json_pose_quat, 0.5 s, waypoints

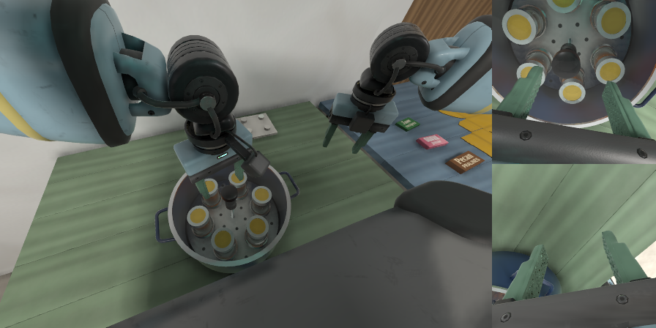R 400 -362 182, 0 0 -100, -62 -78 0, 61. L 383 -48 199, 0 -1 -100, -23 97 -1, 68. Base. Camera 186 -26 502, 58 -21 -78, -34 -94 0
{"right": {"position": [0.400, -0.362, 0.182], "rotation": [0.001, -0.944, 0.329, 0.001], "gripper": 0.061}, "left": {"position": [0.383, -0.048, 0.199], "rotation": [0.001, -0.116, 0.993, -0.003], "gripper": 0.068}, "base": [0.000, 0.000, 0.000]}

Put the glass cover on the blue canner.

{"left": {"position": [0.382, 0.033, 0.245], "rotation": [0.000, -0.116, 0.993, -0.002]}}
